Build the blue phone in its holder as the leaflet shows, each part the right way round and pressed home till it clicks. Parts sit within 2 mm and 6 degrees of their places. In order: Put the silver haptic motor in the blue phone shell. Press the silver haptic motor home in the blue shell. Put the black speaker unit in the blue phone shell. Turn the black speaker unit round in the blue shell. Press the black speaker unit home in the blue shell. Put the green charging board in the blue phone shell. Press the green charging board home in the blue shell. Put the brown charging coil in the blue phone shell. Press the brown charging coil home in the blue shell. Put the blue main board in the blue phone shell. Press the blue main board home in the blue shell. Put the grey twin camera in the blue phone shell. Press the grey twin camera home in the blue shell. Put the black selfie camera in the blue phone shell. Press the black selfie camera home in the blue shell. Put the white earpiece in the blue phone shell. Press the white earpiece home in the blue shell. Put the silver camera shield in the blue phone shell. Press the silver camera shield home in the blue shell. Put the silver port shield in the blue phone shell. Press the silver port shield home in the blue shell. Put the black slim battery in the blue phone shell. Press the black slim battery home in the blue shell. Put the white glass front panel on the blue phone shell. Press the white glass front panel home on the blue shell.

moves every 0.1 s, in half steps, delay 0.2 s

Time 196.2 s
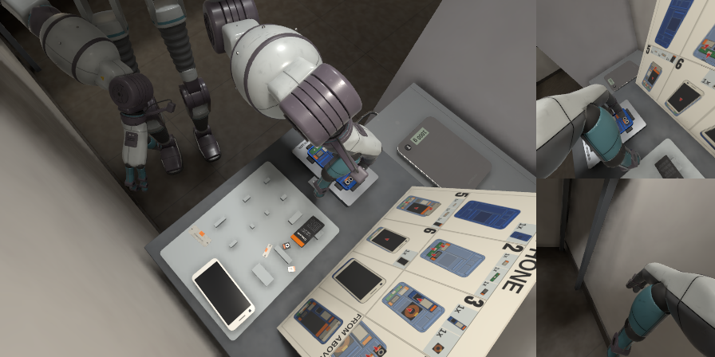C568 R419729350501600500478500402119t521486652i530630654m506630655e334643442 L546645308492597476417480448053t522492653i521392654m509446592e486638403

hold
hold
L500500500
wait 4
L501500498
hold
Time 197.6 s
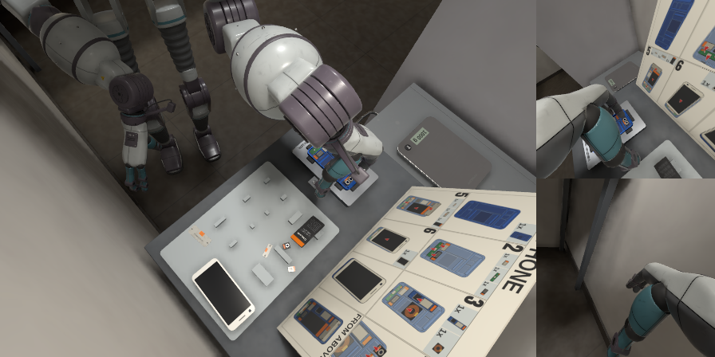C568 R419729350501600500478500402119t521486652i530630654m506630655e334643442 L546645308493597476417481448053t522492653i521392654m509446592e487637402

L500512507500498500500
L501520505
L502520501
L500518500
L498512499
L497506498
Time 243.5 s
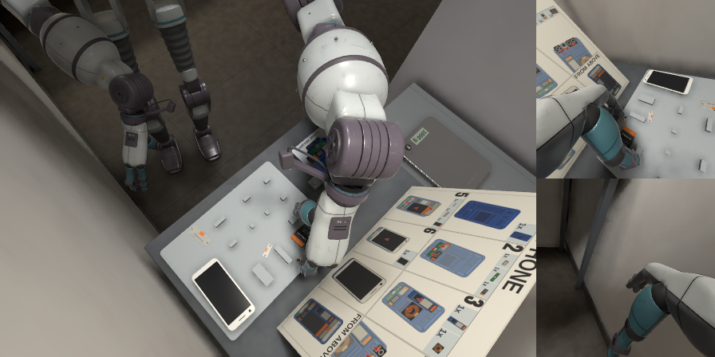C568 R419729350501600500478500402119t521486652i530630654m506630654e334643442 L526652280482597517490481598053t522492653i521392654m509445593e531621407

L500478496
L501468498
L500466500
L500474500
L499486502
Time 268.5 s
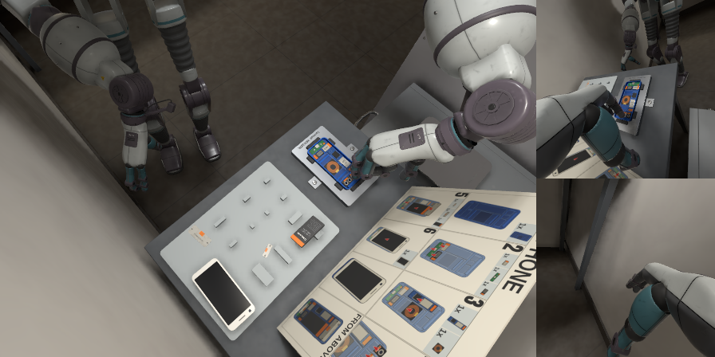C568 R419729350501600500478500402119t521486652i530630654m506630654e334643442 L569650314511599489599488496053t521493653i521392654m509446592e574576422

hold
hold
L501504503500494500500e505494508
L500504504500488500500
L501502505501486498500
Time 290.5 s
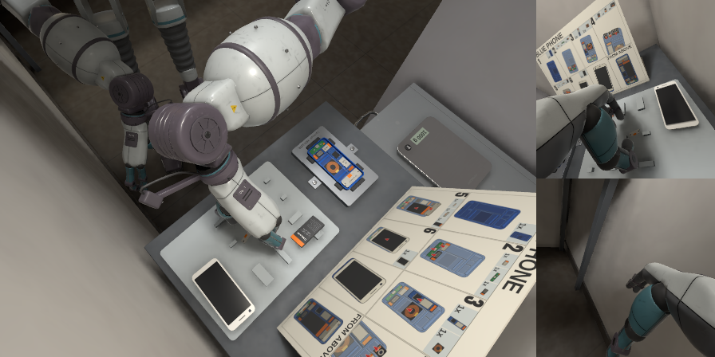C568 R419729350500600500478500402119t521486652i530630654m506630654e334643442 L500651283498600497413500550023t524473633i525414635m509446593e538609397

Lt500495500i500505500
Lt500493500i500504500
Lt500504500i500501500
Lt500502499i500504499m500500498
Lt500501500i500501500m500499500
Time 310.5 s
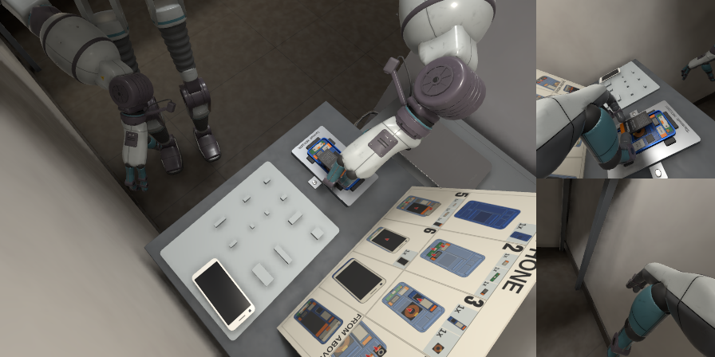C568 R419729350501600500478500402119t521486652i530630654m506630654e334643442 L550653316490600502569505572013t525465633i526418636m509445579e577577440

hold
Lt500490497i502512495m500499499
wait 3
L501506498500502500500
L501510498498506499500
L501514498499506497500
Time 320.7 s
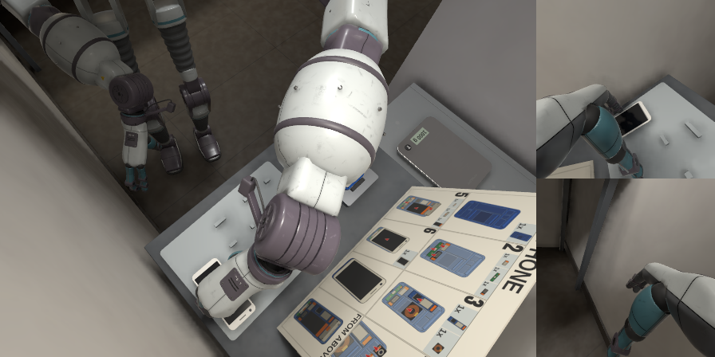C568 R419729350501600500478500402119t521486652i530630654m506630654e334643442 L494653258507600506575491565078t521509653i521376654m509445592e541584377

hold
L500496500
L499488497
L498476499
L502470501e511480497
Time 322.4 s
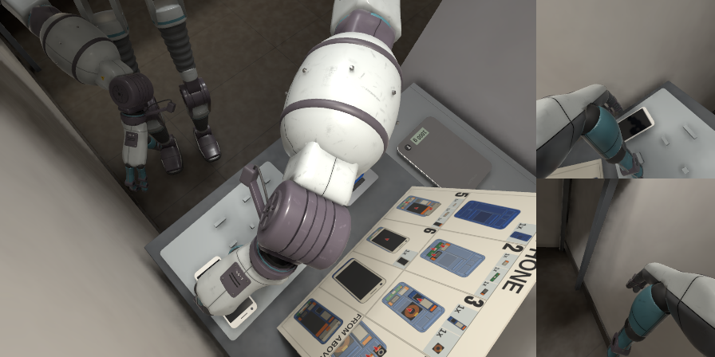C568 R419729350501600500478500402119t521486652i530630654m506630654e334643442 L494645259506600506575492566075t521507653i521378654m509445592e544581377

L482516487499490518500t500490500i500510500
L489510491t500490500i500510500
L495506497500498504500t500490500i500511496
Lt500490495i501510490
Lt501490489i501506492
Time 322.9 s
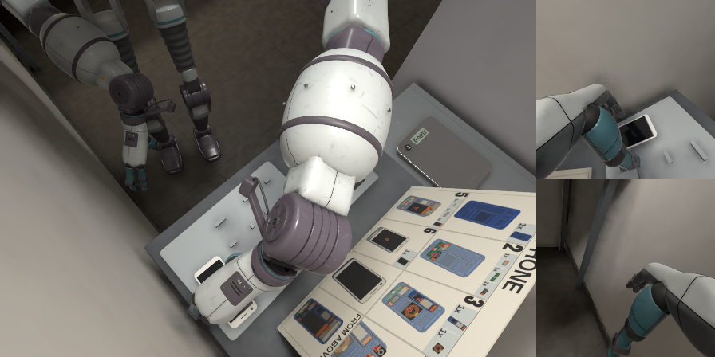C568 R419729350501600500478500402119t521486652i530630654m506630654e334643442 L490648256494600506571500570051t521492653i521396653m509445592e541585377

Lt502491486i502503492
L502500501t502495496i500501499
Lt500495503i502508494m500500498
Lt500500499i500501497m500500501
L500502500t500497495i500501501m500501500
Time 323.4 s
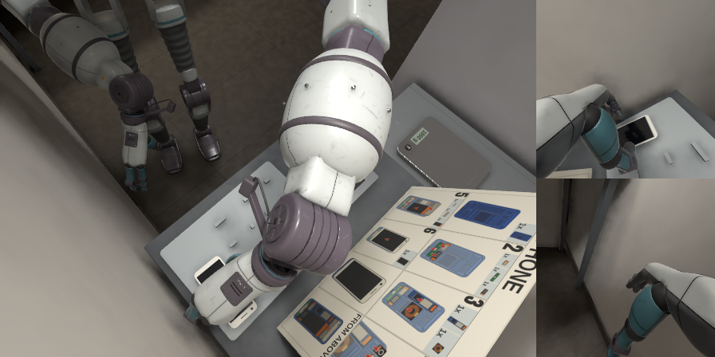C568 R419729350501600500478500402119t521486652i530630654m506630654e334643442 L490648256494600506571500570033t523479644i523405643m509445592e541585377

L499512497t501493493i500503502m500500498
L496524495t501488495i501510500m500501496
L496532495t501491497i501509498m500500496
L497532498t500496499i500504499m500500496
L498524499t499511502i499490499m500500504
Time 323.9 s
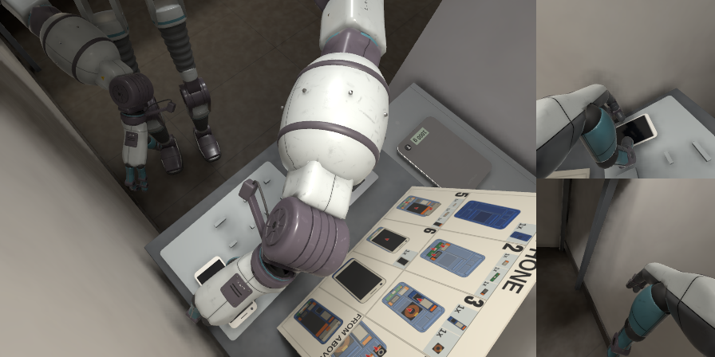C568 R419729350500600500478500402119t521486652i530630654m506630655e334643442 L489652256494600506571500570017t524468637i524414641m509446589e539587377

L500518500
L500510500i499492499
L500508500t499504500i499496499
hold
Li500499500
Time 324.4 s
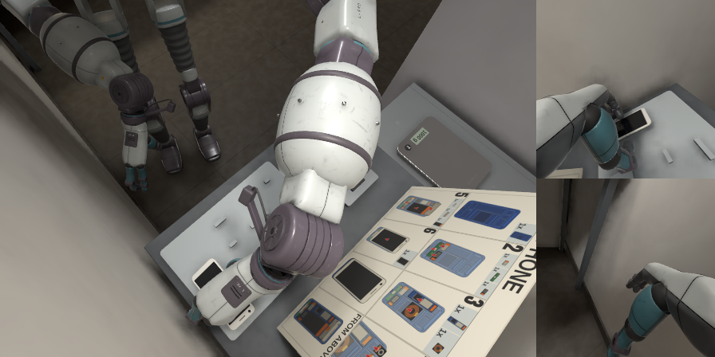C568 R419729350501600500478500402119t521486652i530630654m506630655e334643442 L489656256494600506571500570033t523478639i523404640m509446592e538589377

L500500500t501500500
hold
L500502500
Li500501500
Lt501498496i501503496
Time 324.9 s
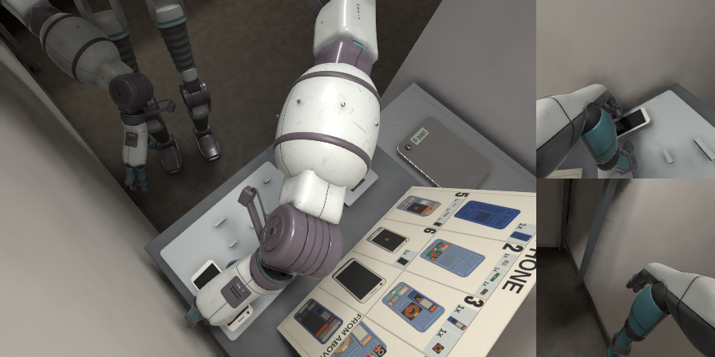C568 R419729350501600500478500402119t521486652i530630654m506630654e334643442 L489656255494600506571500570034t523479638i523403640m509446593e537589377

L500502500t501495495i502506496
Li501506497
Lt500497498i501505499
Li500504499
Lt500499500i501505500
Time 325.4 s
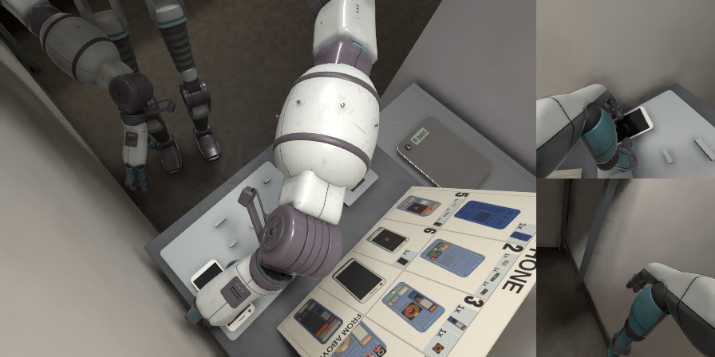C568 R419729350501600500478500402119t521486652i530630654m506630654e334643442 L489657255494600506571500570025t524474633i525410635m509446593e537589377

Lt500497500i501505500
Lt500495500i501505500
Li500505500
Lt500496500i500505500
Lt500497500i500505500
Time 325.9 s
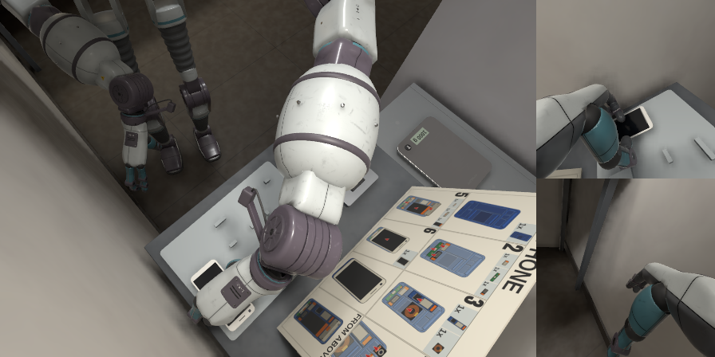C568 R419729350501600500478500402119t521486652i530630654m506630654e334643442 L489657256494600506571500570017t524470633i526418635m509446593e537589377

L500498500t500502500i499493500
L500486500t500507500i499488500
L500474500
L500462500
L500460500e516480500
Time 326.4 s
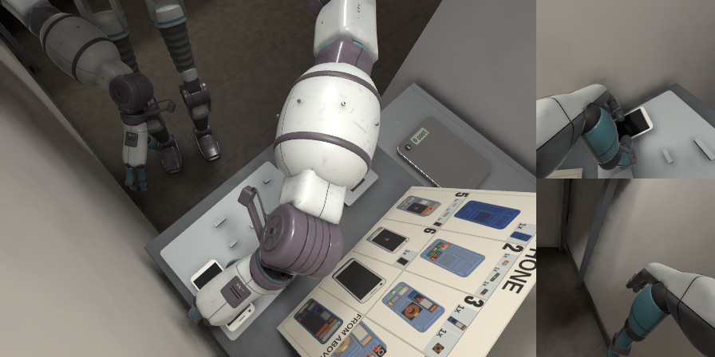C568 R419729350501600500478500402119t521486652i530630654m506630654e334643442 L489654255494600506571500570024t524473633i525410635m509446593e538588377

L500466500e514480499
L500476500
L500488500
hold
L500500500
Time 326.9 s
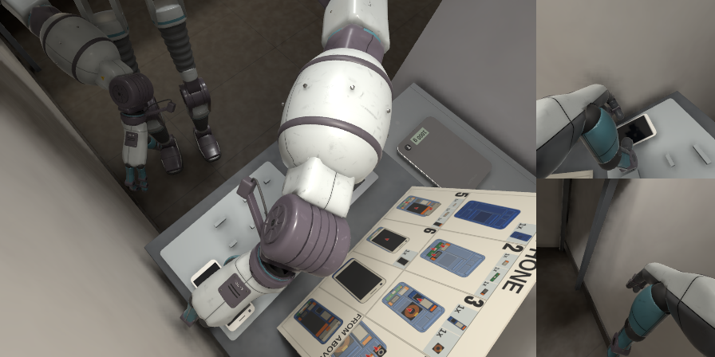C568 R419729350501600500478500402119t521486652i530630654m506630655e334643442 L489647256494600506571500570026t524474633i525409635m509446593e541584377

hold
hold
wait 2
L513484494
L528466489
L546444481
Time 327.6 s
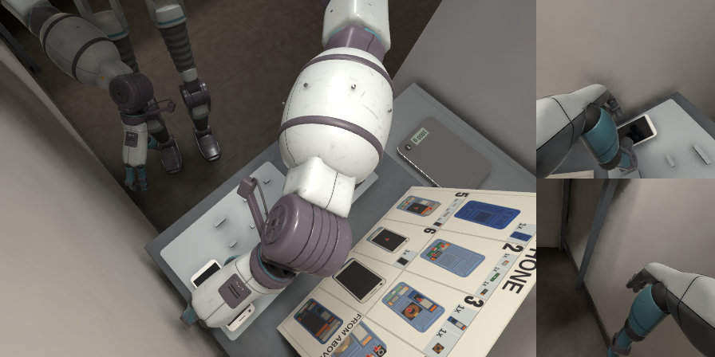C568 R419729350501600500478500402119t521486652i530630654m506630654e334643442 L490646255494600506571500570026t524474633i525409635m509446593e541584376

L555436479
L558432477
L556434477
L543450483
L531464488500500500500
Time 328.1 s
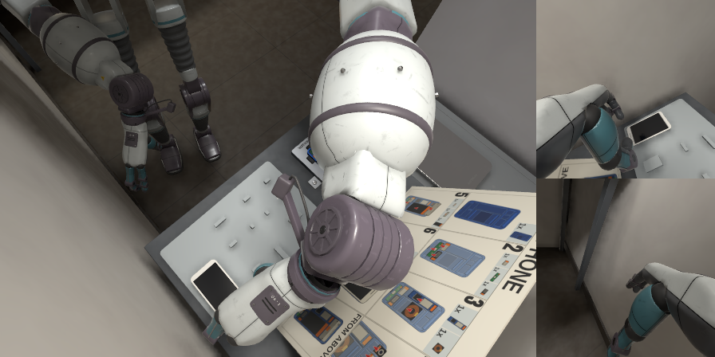C568 R419729350501600500478500402119t521486652i530630654m506630654e334643442 L503631250493600506571501570026t524474633i525409635m509446593e543576373

L516480493
hold
hold
L500502500
hold
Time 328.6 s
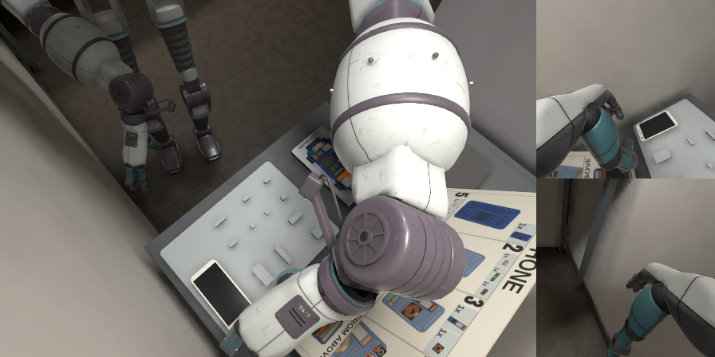C568 R419729350501600500478500402119t521486652i530630654m506630654e334643442 L507626248493600506571501570026t524474633i525409635m509446593e543573372

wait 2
L490506508500488500500t499504502i499497502e515500514
L478512517503476499500t497507508i498494508
L468518530505464499500t496509513i497494511
L459524538508454498500t498508515i497490516
L451526543508446498500t502510512i499493511
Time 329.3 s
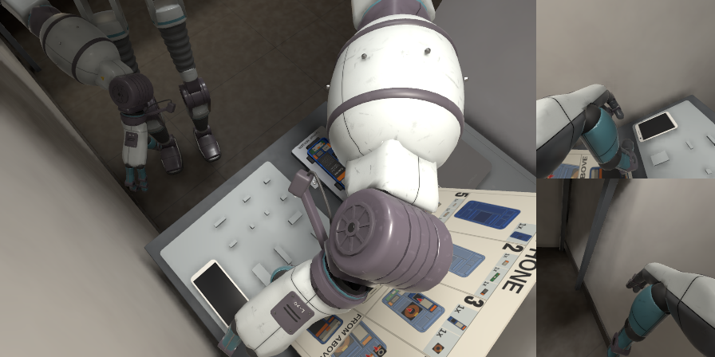C568 R419729350501600500478500402119t521486652i530630654m506630654e334643442 L504627250493600507563499577034t523480639i523404641m509446593e547574376

L446528544507442500500t502508506i500493505
L445530546509440501500i500496501
L443532548509438501500
L445530549508438502500
L446532547510438503500t498501500e491532511
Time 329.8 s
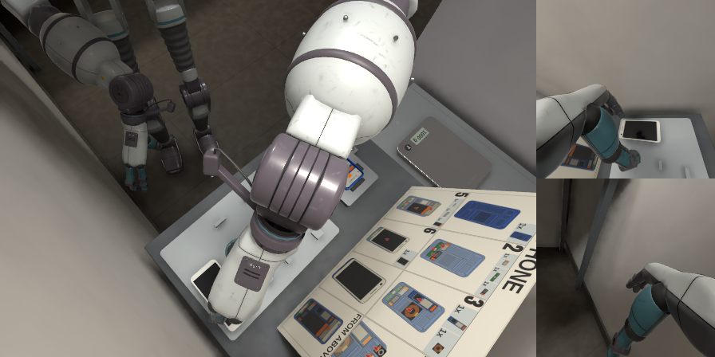C568 R419729350501600500478500402119t521486652i530630654m506630655e334643442 L492634262490599510520492598052t523491653i521392655m509446593e552579385

L446530547510440503500
L446530544510440503500t499500500
L451528543507446504500
L457524537507454504500
L468518530505464503500
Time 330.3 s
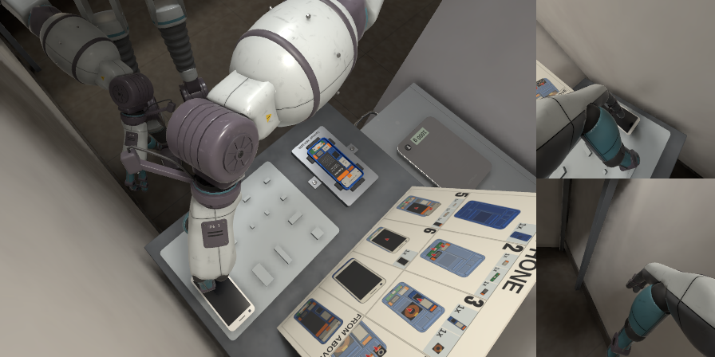C568 R419729350501600500478500402119t521486652i530630654m506630654e334643442 L478642273480598509469485594053t521492653i521392655m509446593e548589388

L477512519503474502500
L489508510
L493504503503496499500
hold
hold
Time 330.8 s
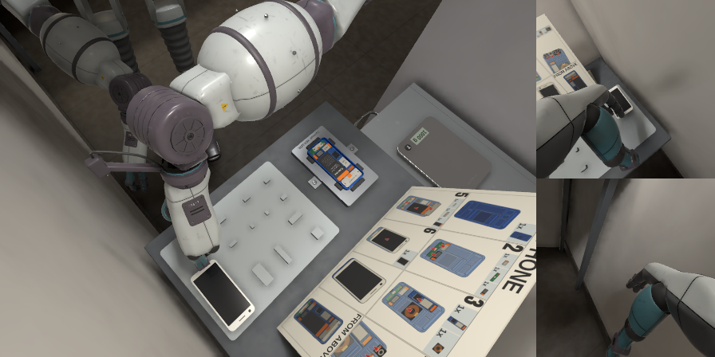C568 R419729350501600500478500402119t521486652i530630654m506630654e334643442 L472645279476597506448482584053t521492653i521392655m509446593e544594388

L502500501500500500500
hold
hold
hold
L496514495e496498495
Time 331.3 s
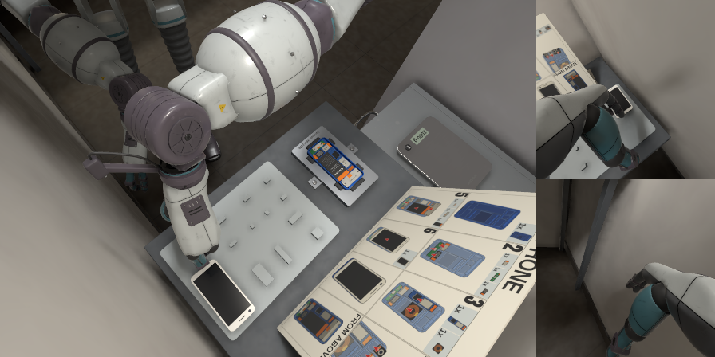C568 R419729350501600500478500402119t521486652i530630654m506630654e334643442 L472645279476597507448481583053t521492653i521392655m509446593e544594388

L491526492
L489532491
L493528496
L497520498
L498514499
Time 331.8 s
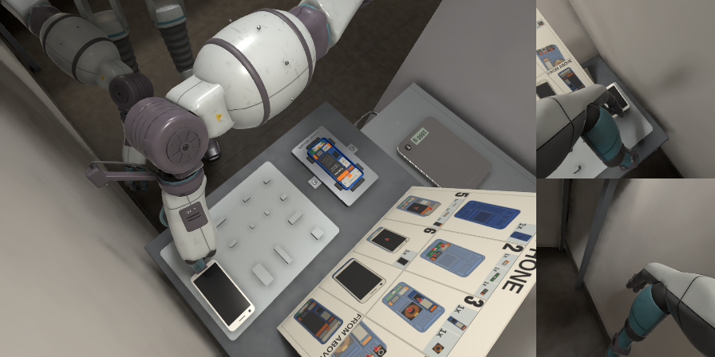C568 R419729350500600500478500402119t521486652i530630654m506630654e334643442 L470651278476597507448481583053t521492653i521392655m509446593e542595387

L501508498
L502506497
L505504496
hold
L501498498
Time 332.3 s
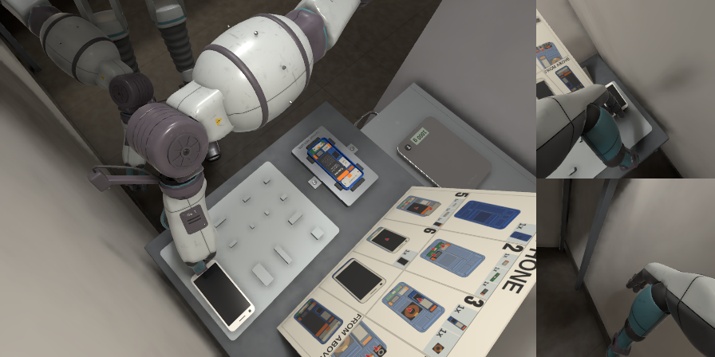C568 R419729350501600500478500402119t521486652i530630654m506630654e334643442 L470652277476597506448482583052t521492653i521394655m509446593e542596387

L500492500i500497500
L499478502i500496500
L500466500i500499500
L500464500
L499474502i500501500e507484492
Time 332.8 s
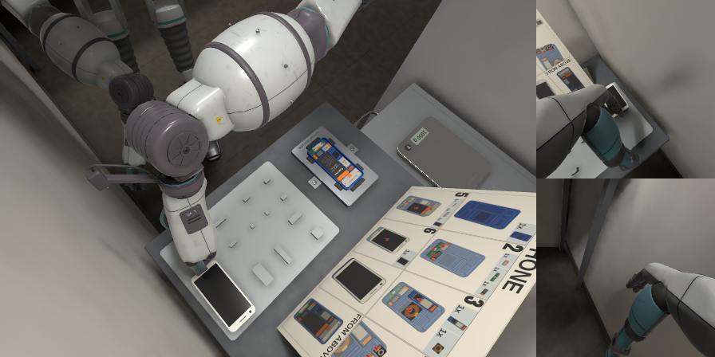C568 R419729350501600500478500402119t521486652i530630654m506630654e334643442 L470648277476597507448482583053t521492653i521391655m509446593e542595386

L499486502
L501494498
hold
hold
hold
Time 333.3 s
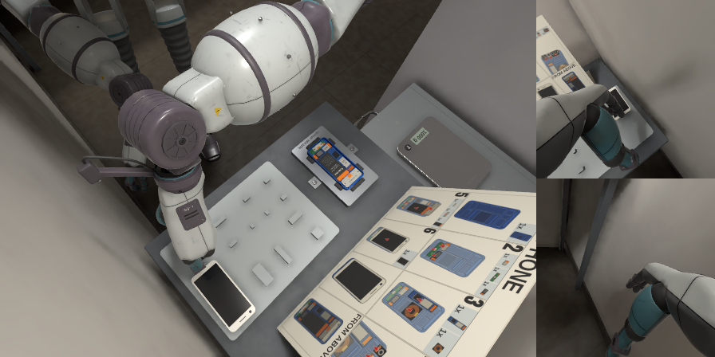C568 R419729350501600500478500402119t521486652i530630654m506630654e334643442 L470645277476597507448481583053t521492653i521392655m509446593e543593386

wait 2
L506486510
L513470522
L525452536
L532444547
L535438554
L535442554e546470537
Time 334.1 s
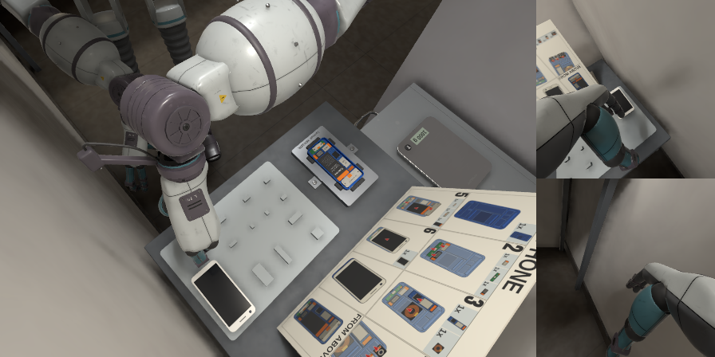C568 R419729350501600500478500402119t521486652i530630654m506630655e334643442 L473638282476597506448482583053t521492653i521392655m509446593e549590390

L528452542
L522466529
L510482515
L504494505
hold
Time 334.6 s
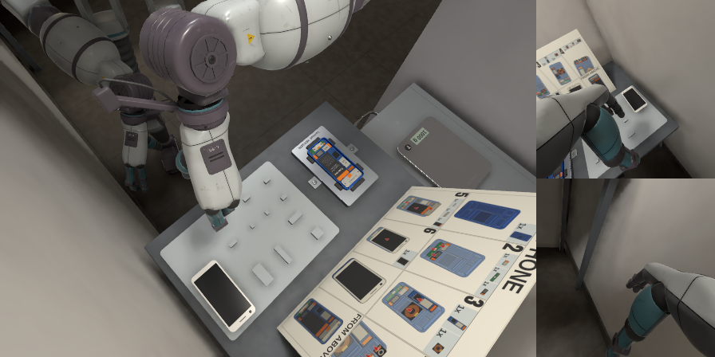C568 R419729350501600500478500402119t521486652i530630654m506630654e334643442 L481626293476597506448482583053t521492653i521392655m509446593e557585397

hold
hold
hold
hold
L494514490
L486532477
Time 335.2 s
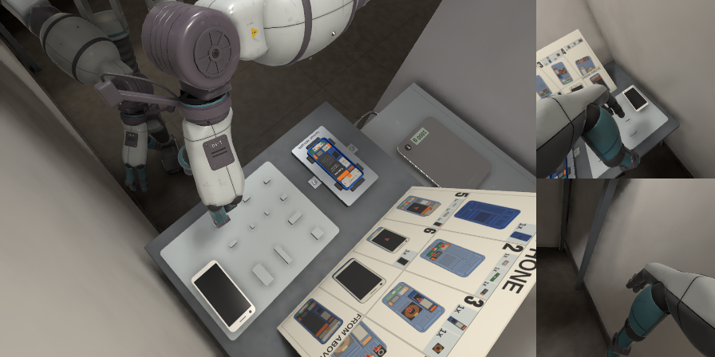C568 R419729350501600500478500402119t521486652i530630654m506630654e334643442 L481626293476597507448481583053t521492653i521392655m509446593e557585397

L477552465
L473560456
L472564453e463522469
L475560457500500500500
L478546466
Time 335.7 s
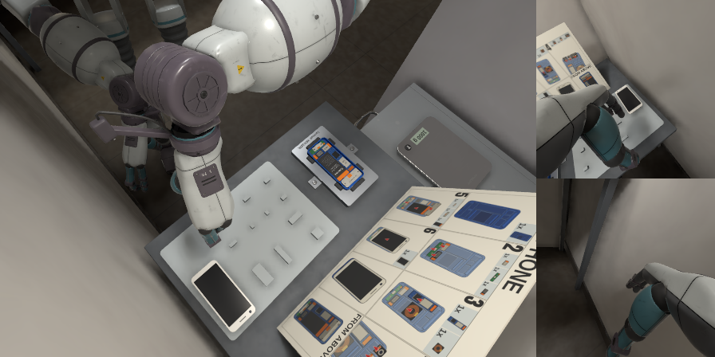C568 R419729350500600500478500402119t521486652i530630654m506630654e334643442 L476638284476597508448480583053t521492653i521392655m509446593e550590391

L484534476
L494518487
hold
L500500500
hold
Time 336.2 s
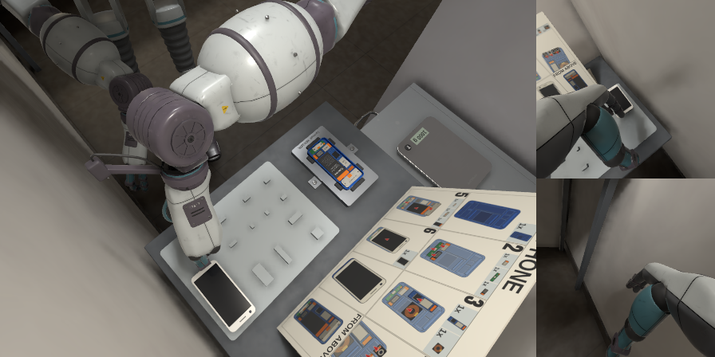C568 R419729350501600500478500402119t521486652i530630654m506630655e334643442 L472645279476597508448480583053t521492653i521392655m509446593e545593387

hold
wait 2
L495514497
L490526494
L488534493
L492528493
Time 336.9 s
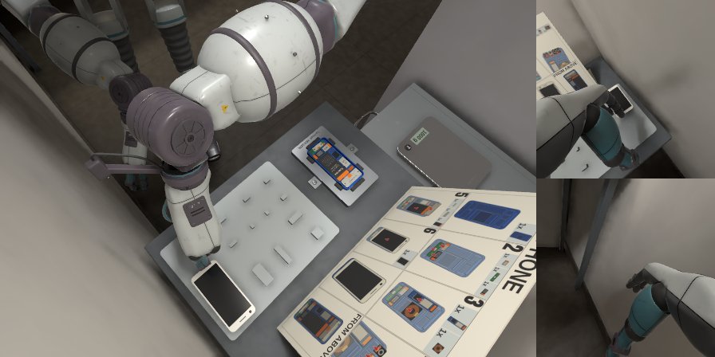C568 R419729350501600500478500402119t521486652i530630654m506630654e334643442 L472647279476597508448481583053t521492653i521392655m509446593e543594387

L495522497
L498516499
L501508498
L503506499
L504506498
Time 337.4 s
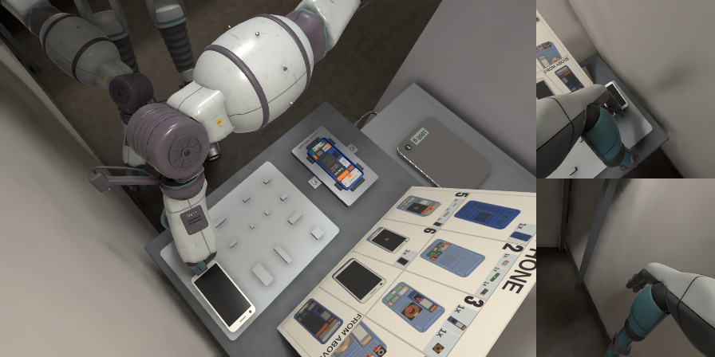C568 R419729350501600500478500402119t521486652i530630654m506630654e334643442 L470652277476597507448481583052t521492653i521392655m509446593e541596387

L505504496
L503500499i500498500
L499492502i500496500
L499478502e508486495
L500466500
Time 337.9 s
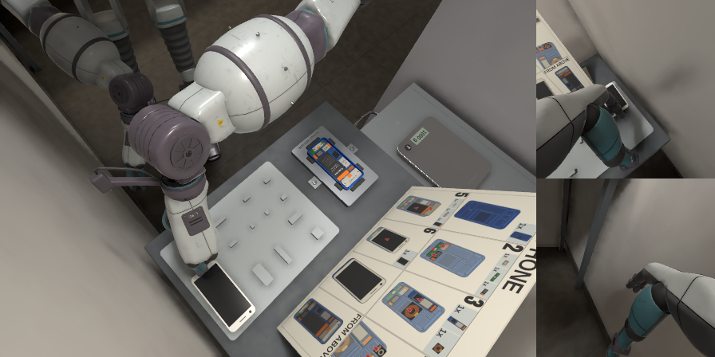C568 R419729350501600500478500402119t521486652i530630654m506630654e334643442 L471652277476597507448481583051t521492653i522394655m509446593e542596387

L500464500i500501500
L499474502
L500484500
hold
hold
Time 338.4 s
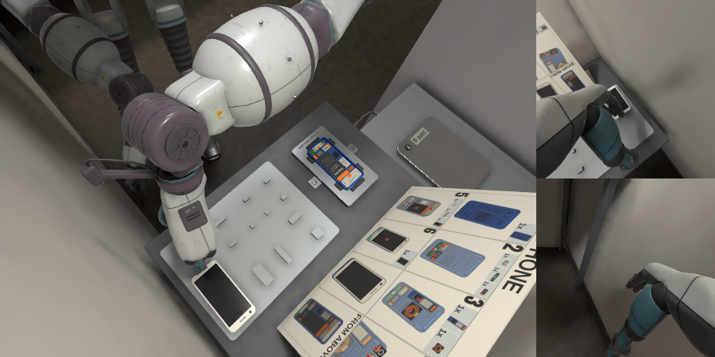C568 R419729350501600500478500402119t521486652i530630654m506630654e334643442 L471645277476597507448481583052t521492653i522392655m509446593e543593386

hold
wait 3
L505486508
L514472520
L525452536
L533444550e547474535
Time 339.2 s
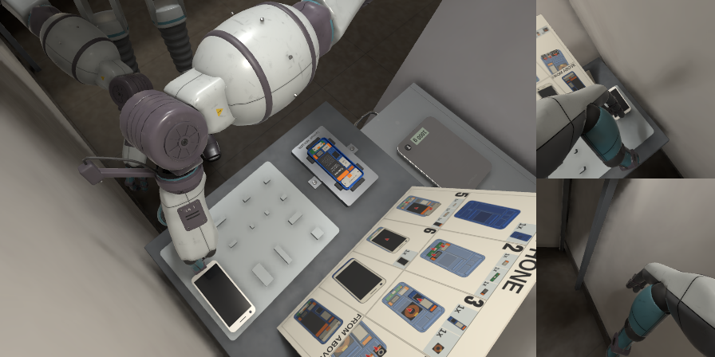C568 R419729350501600500478500402119t521486652i530630654m506630654e334643442 L471643278476597507448481583052t521492653i522392655m509446593e545592387

L535438554e552470538
L536442552e547470538
L528454542
L522464529
L510482515
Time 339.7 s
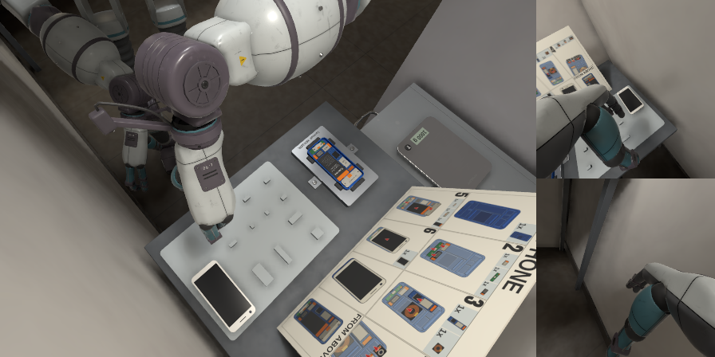C568 R419729350501600500478500402119t521486652i530630654m506630655e334643442 L479629290476597507448481583052t521492653i522392655m509446593e556586396

hold
hold
hold
hold
hold
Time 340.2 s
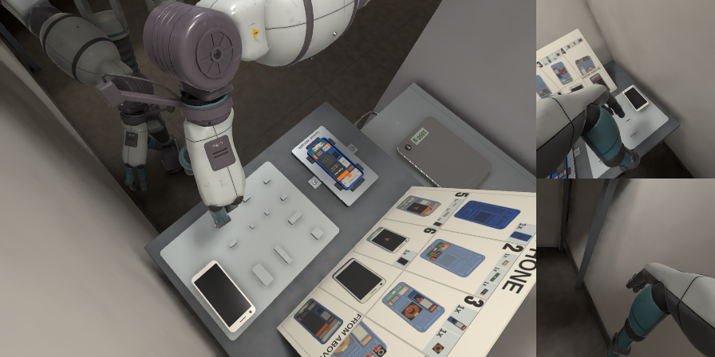C568 R419729350501600500478500402119t521486652i530630654m506630654e334643442 L481626293476597507448481583052t521492653i522392655m509446593e557585397

hold
L507506492499514502500
L516512481499528502500
L529520471500544500500
L533522464500554500500
L537528457499562502500e512478500
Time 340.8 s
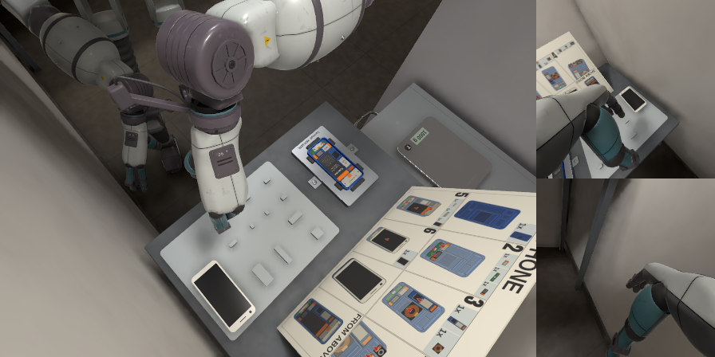C568 R419729350501600500478500402119t521486652i530630654m506630654e334643442 L484628290478597511463481591052t521492653i521392655m509446593e559584398

L538530455499568502500
L539530454499570502500
L539530454498570503500
L539530454498568503500
L539528454499568502500
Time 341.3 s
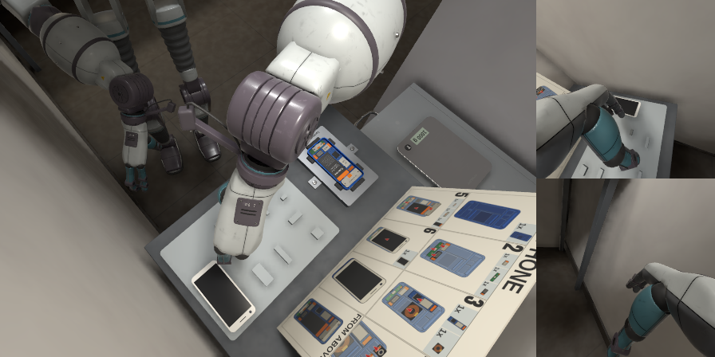C568 R419729350500600500478500402119t521486652i530630654m506630655e334643442 L493635280488597522519480596052t521492653i521392655m509446593e558579394

L537528454499570502500
L536530456499568502500
L534526459499564502500
L530522465498556499500
L524518472498544499500
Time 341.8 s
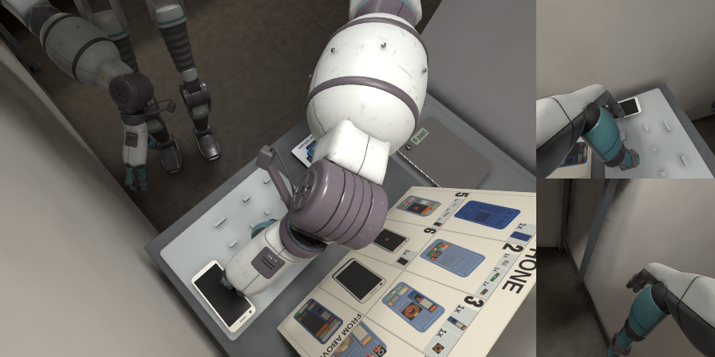C568 R419729350500600500478500402119t521486652i530630654m506630654e334643442 L503642269500597526569481570052t521492653i521392655m509446593e548579380

L517514482500530500500
L509506489501516498500
L505502496499506497500
hold
hold
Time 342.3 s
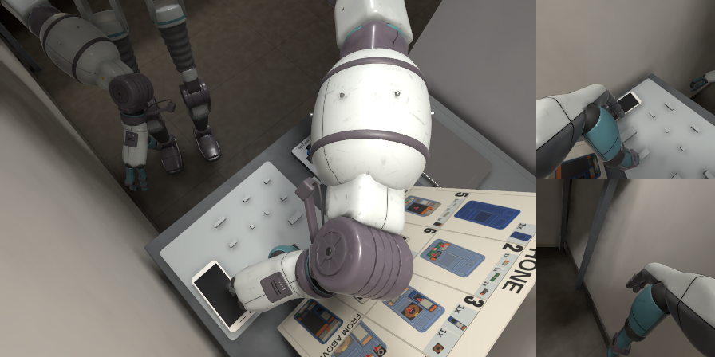C568 R419729350500600500478500402119t521486652i530630654m506630654e334643442 L507645264507597524584481551052t521492653i521392655m509446593e539577371

hold
hold
hold
L497514505e503500502
L494526510
L494532510
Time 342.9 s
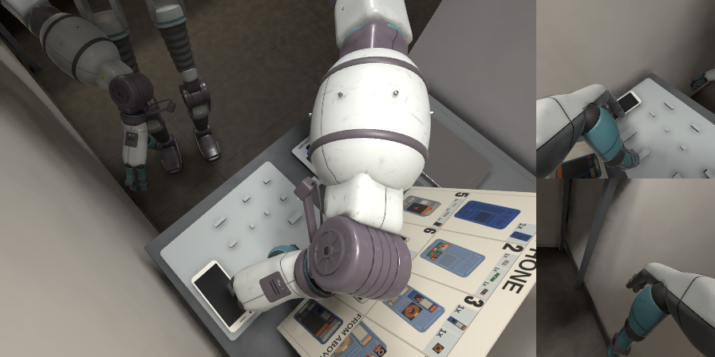C568 R419729350501600500478500402119t521486652i530630654m506630654e334643442 L507646264507597524584481552052t521492653i521392655m509446593e540577371

L496528507
L498520503
L497516501
hold
L497506498
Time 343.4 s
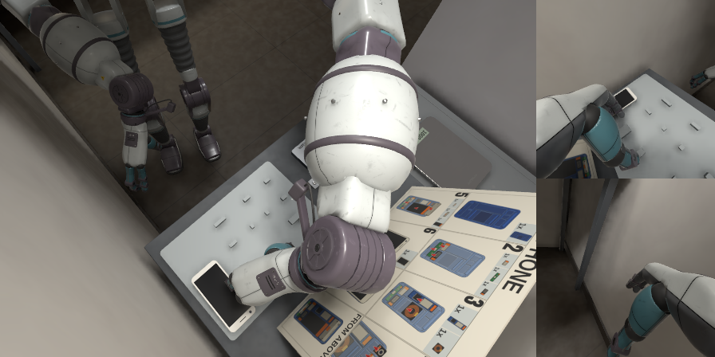C568 R419729350501600500478500402119t521486652i530630654m506630654e334643442 L506652266507597524584481552052t521492653i522393655m509446593e540580373

L496506495i500498500
L496504495
L498498499i499496499
L502492501i499494499
L502478501i499495499
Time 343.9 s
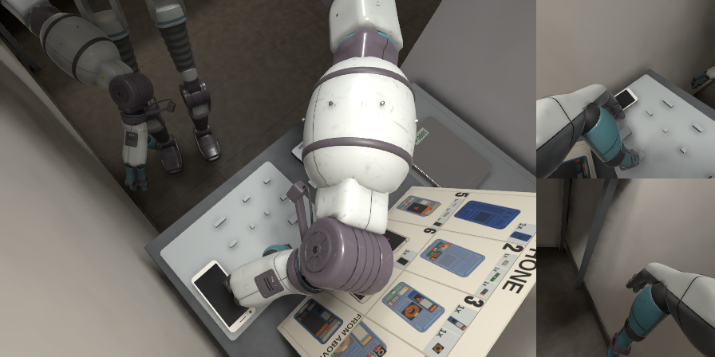C568 R419729350500600500478500402119t521486652i530630654m506630655e334643442 L506652266507597524584482552051t521492653i522394655m509446593e539580372

L502466501i500499500
L502464501i500501500
L500472500
hold
L500496500
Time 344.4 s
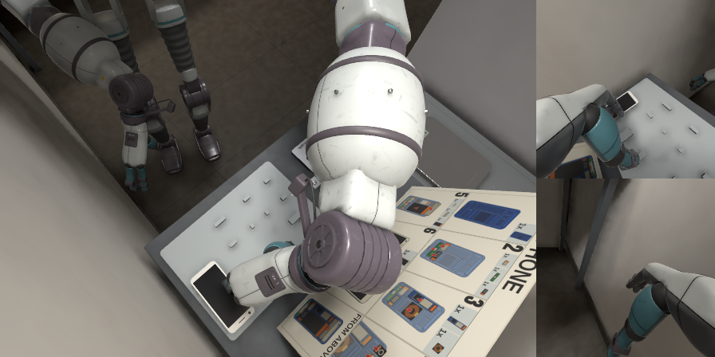C568 R419729350501600500478500402119t521486652i530630654m506630654e334643442 L506645266507597524584481552053t521492653i521391654m509446593e541578373

hold
hold
hold
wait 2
L509486493
L520470486
